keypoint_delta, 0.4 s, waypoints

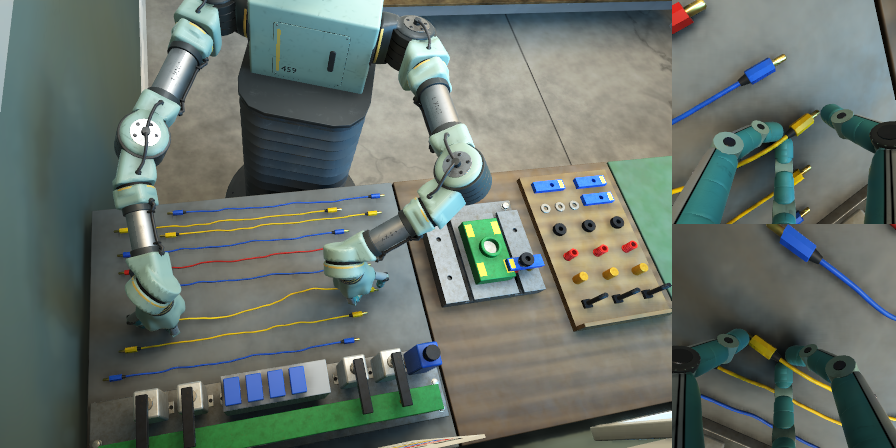R -234 1117 267, -9 100 -1, 98 9 19, 28, tips 0 -45 147, 9 5 147, -9 5 147. L 210 1115 362, 31 95 6, 93 -32 19, 28, tips 0 47 147, 8 -5 147, -8 -5 147. Base. Camera 1134, 12 90 43, 99 -13 0

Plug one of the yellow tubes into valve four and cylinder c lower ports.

R530504506444475489448500490t500499500i500499500m500500500 L501500500495502499503499501t500500500i500500500m500500500 B500500500
